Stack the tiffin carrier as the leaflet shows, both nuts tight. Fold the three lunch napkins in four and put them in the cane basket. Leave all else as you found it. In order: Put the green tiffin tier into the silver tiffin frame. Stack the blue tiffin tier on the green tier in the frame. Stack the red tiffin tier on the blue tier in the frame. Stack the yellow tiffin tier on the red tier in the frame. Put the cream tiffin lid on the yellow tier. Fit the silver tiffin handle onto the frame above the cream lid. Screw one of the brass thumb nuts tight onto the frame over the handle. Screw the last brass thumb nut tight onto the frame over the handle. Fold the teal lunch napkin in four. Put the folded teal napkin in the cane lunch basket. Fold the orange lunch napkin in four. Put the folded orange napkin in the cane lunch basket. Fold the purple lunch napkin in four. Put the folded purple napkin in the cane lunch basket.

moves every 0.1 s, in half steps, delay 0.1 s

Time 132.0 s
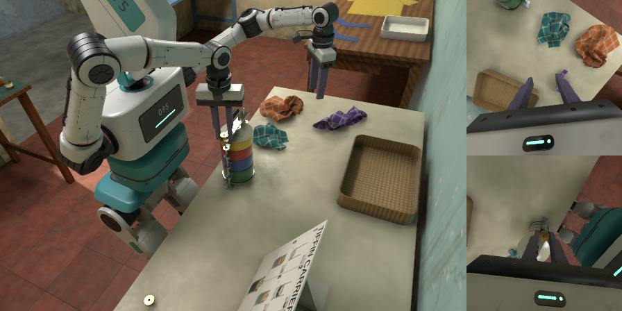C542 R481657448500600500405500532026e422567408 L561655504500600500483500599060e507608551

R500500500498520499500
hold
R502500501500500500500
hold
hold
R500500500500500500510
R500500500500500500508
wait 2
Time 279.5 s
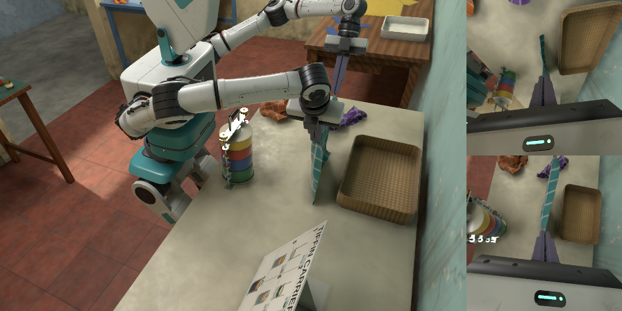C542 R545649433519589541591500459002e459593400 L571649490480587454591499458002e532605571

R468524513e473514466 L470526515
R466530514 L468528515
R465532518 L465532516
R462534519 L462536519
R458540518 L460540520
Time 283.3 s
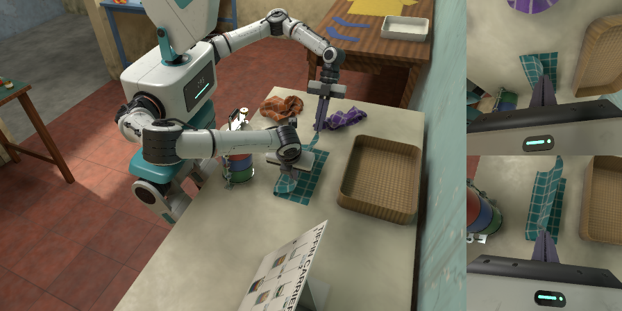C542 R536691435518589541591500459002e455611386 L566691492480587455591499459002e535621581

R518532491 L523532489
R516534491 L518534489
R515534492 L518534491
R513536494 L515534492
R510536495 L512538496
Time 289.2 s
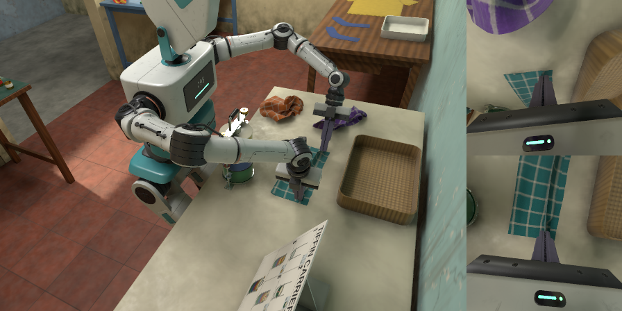C542 R540711432511596525591500459002e466618392 L571710489480587455591499459002e538631574

hold
R497494501 L497492503
R495486503502500501500 L494484504
R490474505503500499500 L489474507
R487466508503500499500 L485464508
R484458511504500499500 L482456509
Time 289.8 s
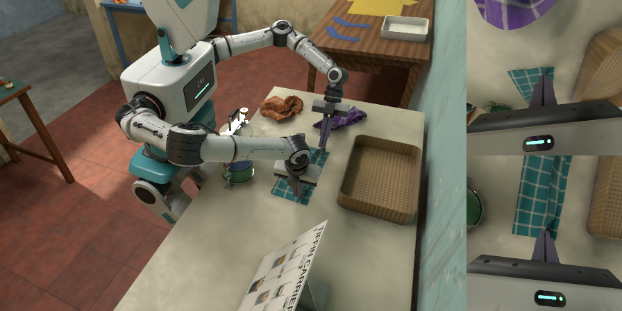C542 R537704433512596527591500459002e464615390 L568703490480587455591499459002e537628578

R481456513504500499500 L480456510e492472518
R479456512505500497500 L477456511e489470522
R479456512505498497500 L477454511
R481458513504498499500 L477456513
R481460513504500499500 L477460511
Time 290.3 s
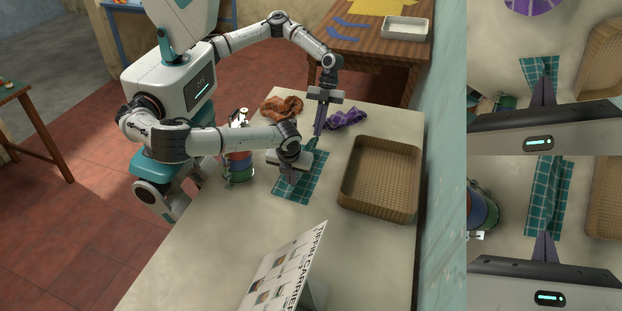C542 R532693436514594530591500459002e457610387 L563692493480587455591499459002e534621584

R479462512504500499500 L479462512
R479464512505500497500 L477464511
R481468513505500497500 L477468511
R479470512504500499500 L477470511
R479474512504500499500e477486494 L477474513
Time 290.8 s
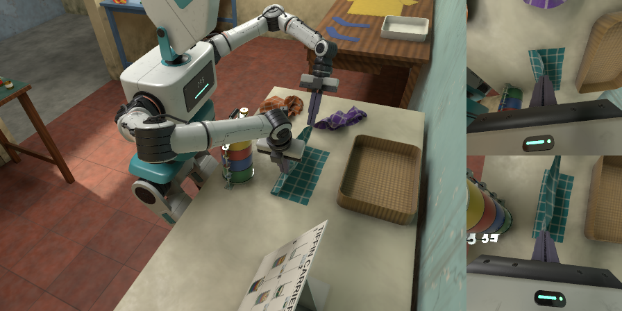C542 R527683439516593534591500459002e450606385 L557683496480587455591499459002e530617590

R479478512505500497500 L477476513
R479480512505500497500 L477482511
R477484511504500499500 L477486511e488490517
R477490513504500499500 L475490513e488490517
R477494513504498499500 L475494513
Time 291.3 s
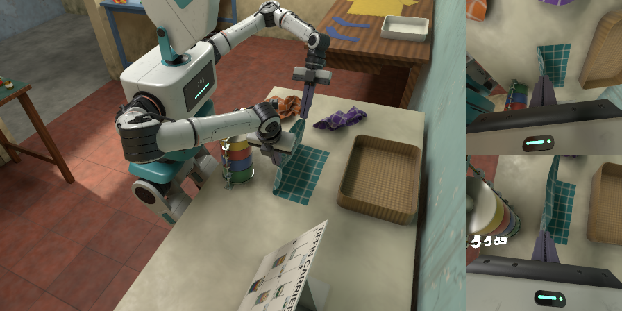C542 R521678443517591538591500459002e443605382 L550678500480587455591499459002e527615596

R477498511505498497500 L477500513
R477502513505500497500 L477504513
R479506512504500499500 L477508511
R482510511504500499500 L480510510
R487510506 L485508508
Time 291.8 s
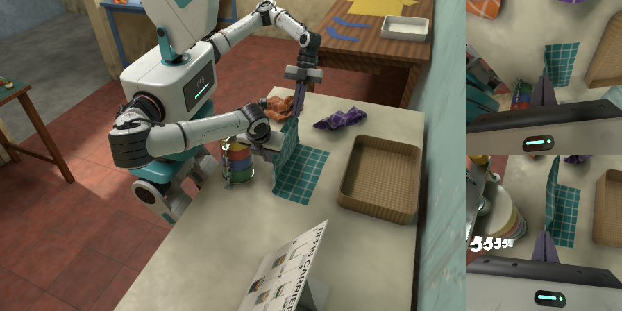C542 R515679446519589542591500459002e438606380 L544679503480587455591499459002e524616601

R491506503 L490506505
hold
hold
hold
L500500500
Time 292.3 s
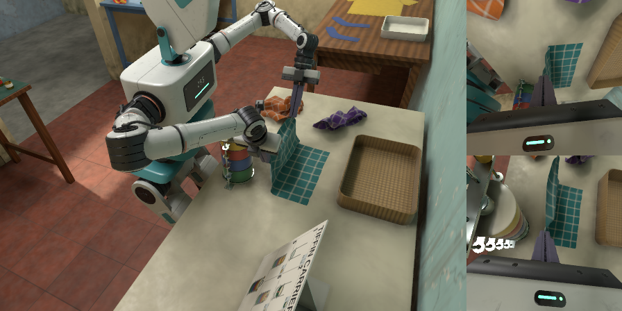C542 R513680447519589543591500459002e438607379 L542680504480587455591499459002e524616602

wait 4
R503494499 L504494499
R508486496 L508486496
R513478494 L513478494
R518472491 L518472491
R523468489 L522468490
R523466489 L523466489
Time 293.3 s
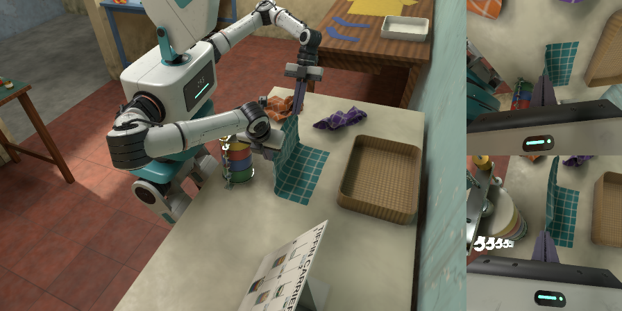C542 R517675445519589543591500459002e439605380 L546674502480587455591499459002e525614599

R525464489e507486511 L523466487e506480477
R526464485e509486511 L525466487
R528466484e513490511 L527466488
R530464487501500498500 L530464485
R530464487 L532464485
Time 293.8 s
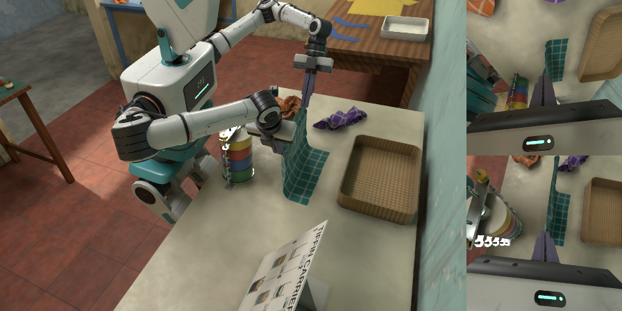C542 R524665441519588543591500459002e443603383 L553665499480587455591499458002e527610592

R533464484 L532464485
R534464482 L533464484
R533466484 L533466484
R527472488 L526472485
R518482491 L518482491
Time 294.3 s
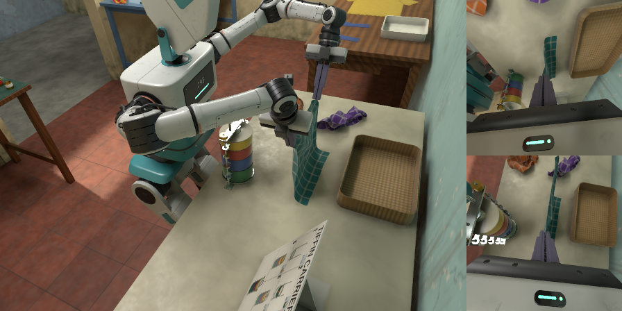C542 R533655437519588543591500459002e448601387 L562655494480587455591500458002e530607583

R504496499 L504496499
R492508504 L492508504
R480518508 L482518509
R475524511 L475526511
R473528512e480500489 L473530512e491506528
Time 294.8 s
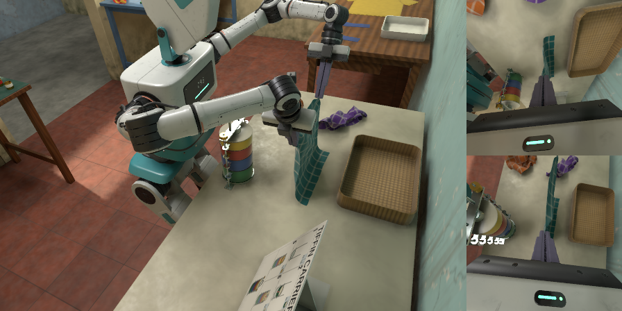C542 R531656438519588543591500459002e446602386 L560656495480587455591499459002e529608586

R473530512 L472532514e491504528
R473530512 L472530514
R473532510 L475530513
R475532511 L475532513
R475532513 L475532513
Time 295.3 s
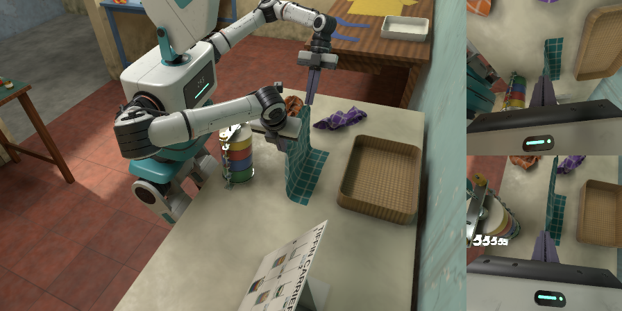C542 R524665441520588543591500459002e441603382 L553665498480587455591499459002e527610594

R475532513 L475532513
R475532511 L475532511
R475532511 L475534511
R476534509 L477534511
R478534510 L477532511
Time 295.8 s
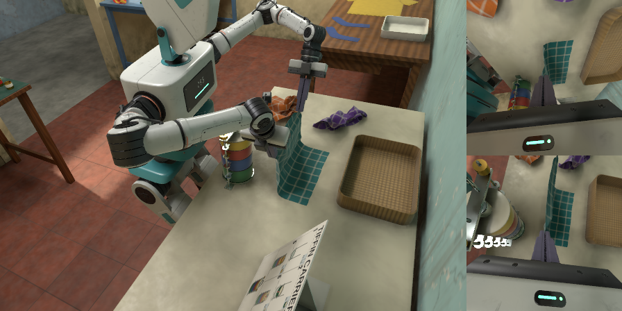C542 R517674444520588543591500459002e438606380 L546674502480587455591499459002e525615599

R478530510 L480530510
R483522507 L485524508
R490516505 L490516505
Re501496503 L495508503
hold
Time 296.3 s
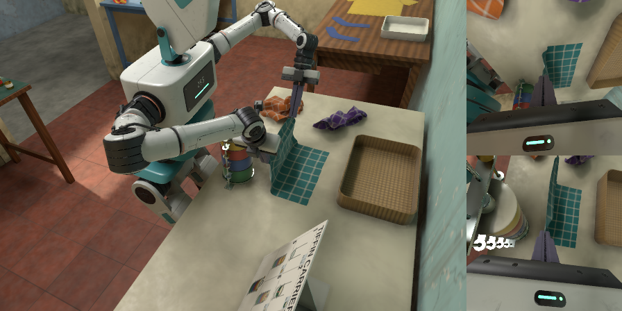C542 R513681446519588543591500459002e436607379 L542680504480587455591499459002e523617602

hold
R500500500 L500500500
hold
hold
R505502497499500502500 L505502497
R510506495497500501500 L510506495e506496489
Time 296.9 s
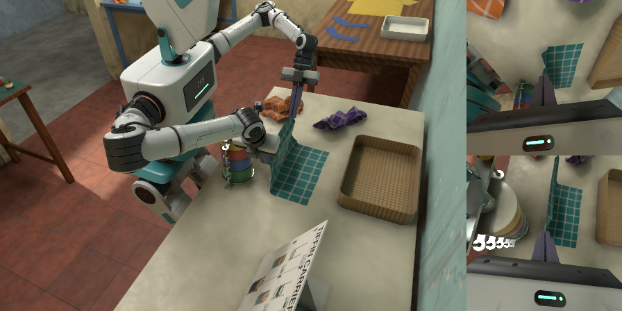C542 R513681446519588543591500459002e437607379 L542681504480587455591499459002e524617602

R518512491497500501500 L518510491e510496482
R523516487496500501500 L525512487e513500479
R526518485495500503500 L530518485e514500477
R528522484495500503500 L533520484
R530524485495500503500 L533524484
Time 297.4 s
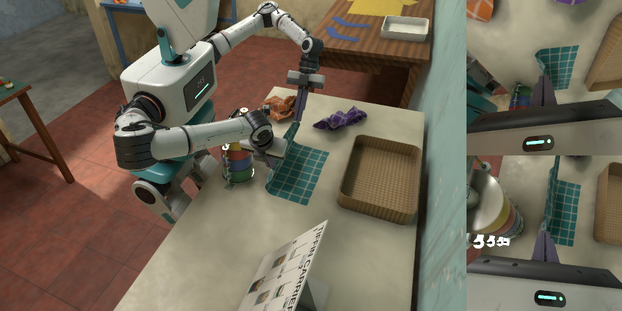C542 R519685443517590540591501459002e443608381 L548684500480587455591500458002e527617596

R530526485493500502500 L531526483
R530528485494500500500 L531526483
R528530484496500501500 L533526484
R529530482495500503500 L531528483
R528530484493500502500 L531530483
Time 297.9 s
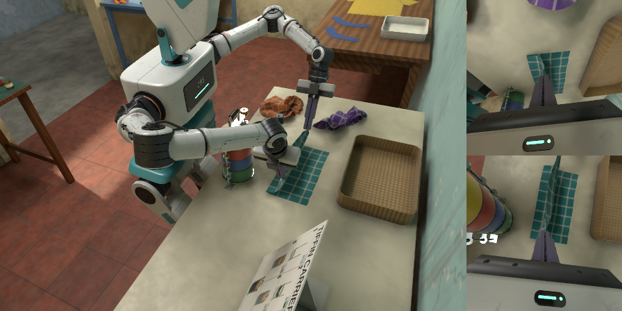C542 R527692438515592535591500460002e452611384 L557692496480587455591500458002e532620588

R528530486493502502500 L530532485
R528532484 L530532485
R527534484496500501500e529512514 L530532485
R527534484493500502500e530512516 L528534484
R527532488493500502500e532512519 L528534486
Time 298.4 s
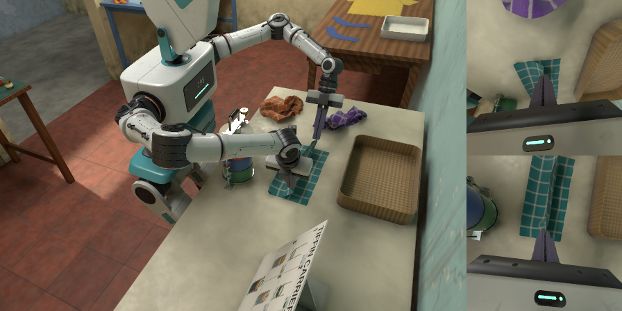C542 R535701434513594530591500459002e460614388 L565700491479587455591500458002e536626580

R525532487496500501500 L528534486
R523532487496500501500 L525530487
R519530487495500503500 L521528488
R515520492 L517522493
R510514495 L510514495
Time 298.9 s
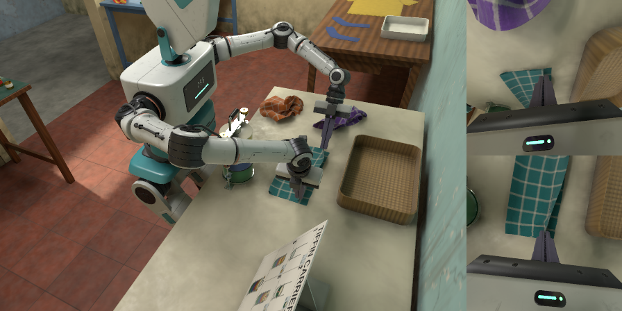C542 R541710431511596526591500459002e467619392 L572709488480587455591500458002e538631573

R505506497498500499500 L505506497
hold
hold
hold
R503500497500500500511 L505500497500500500511
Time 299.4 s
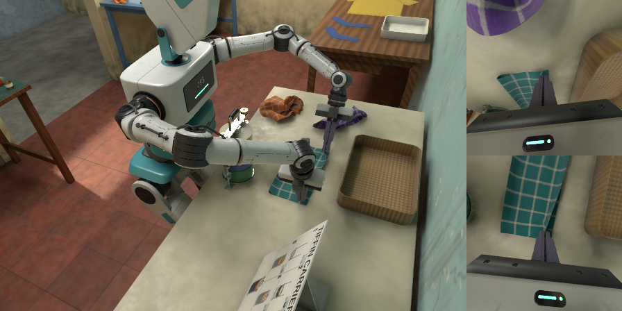C542 R542711430511596525591500459002e468619392 L573710488480587455591499459002e539632572

R508500496500500500523 L508498496500500500523
R509500497 L510498495e503496484
R510498495500500500536 L510498495500500500536
R510496495 L510498495
R512496496500500500517 L510498495500500500521
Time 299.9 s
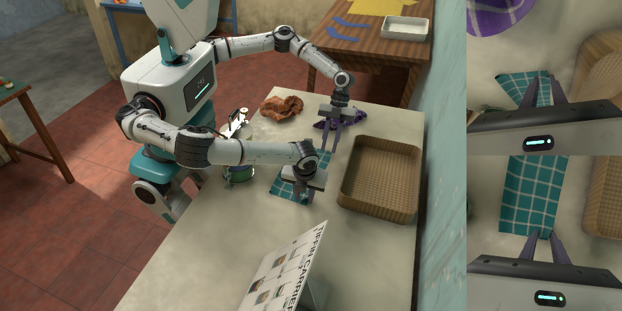C542 R544711429511596525591500459038e469620393 L576710486480587455591499458038e539632569

R512496496 L512496496
R510496495 L509496497
L505498497
hold
hold
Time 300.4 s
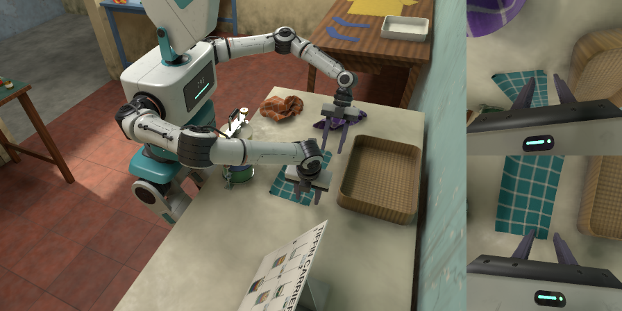C542 R546710428511596525591500459050e470621394 L578709485480587455591500458050e539632567

hold
R500496500 L500496500500504500500
R501490498503500499500 L500488500501508498500
R499480497505502497500 L499480502502514494500
R497472497508502496500 L499472502503520492500
R497466497508502496500 L499466504503524491500
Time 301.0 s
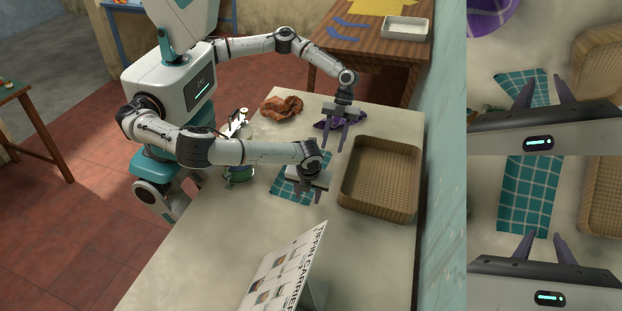C542 R546706428513595528591500458050e467620392 L578705486478588458586497449050e539631565

R493464496508502496500 L496464505504528489497
R492462493508500496500 L494468506506532489500
R490460492509500497500 L494470506505532491500
R488460492510502495500e470486482 L494472506503530491500
R487462489510502495500 L493476508504532489500e497478489
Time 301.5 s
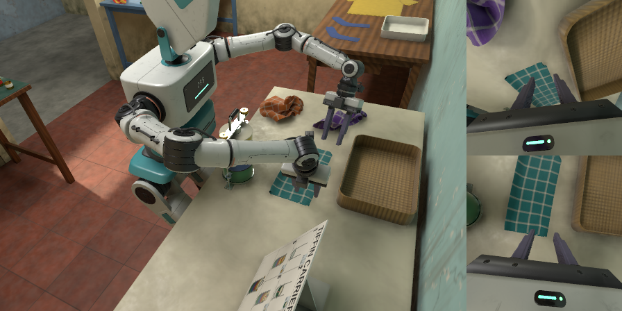C542 R544696426517592535590500457050e460617387 L576697487476591467569492428047e539626562

R484462491509502497500 L489478507504532489500e497476491
R483464488509502497500 L489482507504530489500
R481464487510502495500 L489486509506530489500
R479464487508502494500 L488488511506532489500
R477464486508500496500 L489490509504532489497
